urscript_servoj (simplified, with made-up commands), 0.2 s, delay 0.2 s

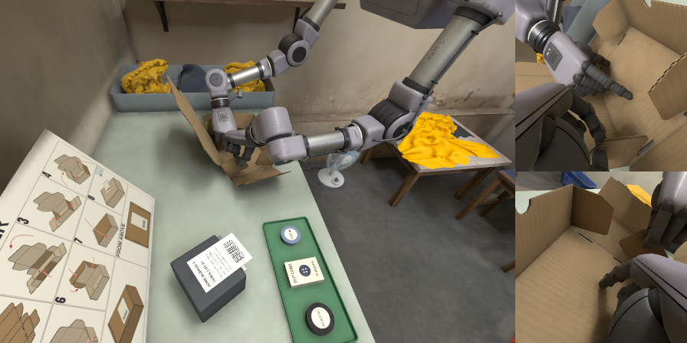R joints 26 -1 49 -142 78 82, 501 -59 12, -1 1 -100, 0 100 1, 75, tips 15 -15 121, 26 106 124, 5 44 74, -11 40 66, -27 37 60. L joints 12 1 78 -142 68 84, 522 85 63, 35 5 -94, -15 99 0, 0, tips 15 -36 107, 21 -49 109, 5 -44 63, -12 -42 57, -27 -39 52. Torso joints 531. Base. Camera 669 618 566, -28 -66 -70, -94 33 7
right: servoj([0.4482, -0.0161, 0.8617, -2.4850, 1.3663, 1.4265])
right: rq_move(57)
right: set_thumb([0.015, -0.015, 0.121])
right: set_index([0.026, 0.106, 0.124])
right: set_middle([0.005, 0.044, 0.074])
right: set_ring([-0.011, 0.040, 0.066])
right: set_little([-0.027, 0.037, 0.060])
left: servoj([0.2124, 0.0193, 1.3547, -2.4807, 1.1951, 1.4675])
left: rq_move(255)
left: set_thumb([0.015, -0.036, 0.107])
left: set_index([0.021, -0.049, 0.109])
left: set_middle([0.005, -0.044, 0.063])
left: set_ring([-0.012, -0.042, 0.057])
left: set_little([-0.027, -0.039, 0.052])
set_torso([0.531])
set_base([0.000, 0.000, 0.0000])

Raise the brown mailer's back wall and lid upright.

right: servoj([0.4422, -0.0162, 0.8224, -2.4917, 1.3265, 1.3922])
right: rq_move(97)
right: set_thumb([0.007, -0.007, 0.122])
right: set_index([0.024, 0.091, 0.127])
right: set_ring([-0.011, 0.039, 0.066])
right: set_little([-0.027, 0.038, 0.060])
left: servoj([0.0776, 0.0100, 1.4266, -2.4637, 1.0645, 1.3622])
left: set_thumb([0.018, -0.048, 0.103])
left: set_index([0.020, -0.038, 0.101])
left: set_middle([0.005, -0.045, 0.063])
left: set_ring([-0.012, -0.042, 0.056])
left: set_little([-0.027, -0.040, 0.051])
set_torso([0.529])
